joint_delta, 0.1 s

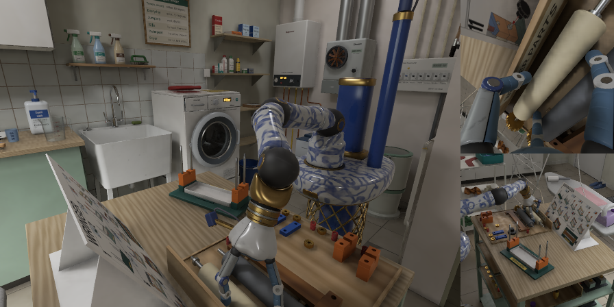R joints 10 76 68 59 -86 63 -125, 745 168 54, 40 -3 -91, -91 6 -41, 107, tips 0 -19 146, 72 42 146, -72 41 146. Torso joints 568. Base. Camera 999 416 444, -66 -68 -30, -72 69 1

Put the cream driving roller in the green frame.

R496509493493497490499501t500500500i500500500m500500500
